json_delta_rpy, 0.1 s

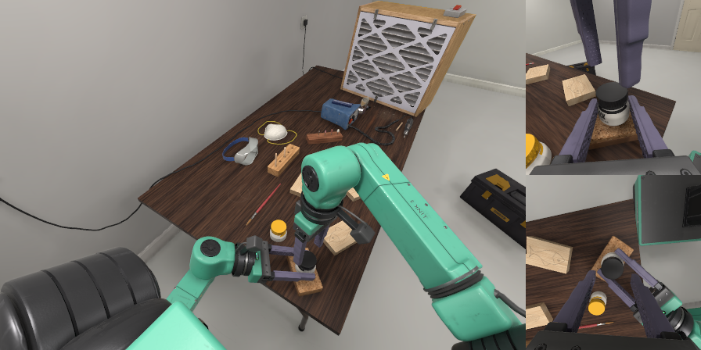R 383 149 124, 0 0 -100, -98 18 0, 54. L 386 146 55, 66 -68 -31, -72 -70 0, 45. Camera 116 54 606, 55 46 -70, 64 -77 0

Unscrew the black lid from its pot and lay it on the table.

{"right": {"position": {"x": 0.6, "y": -0.6, "z": -4.9}, "rotation": {"roll": 0.0, "pitch": 0.0, "yaw": -1.2}}, "left": {"grip": 0.44}}
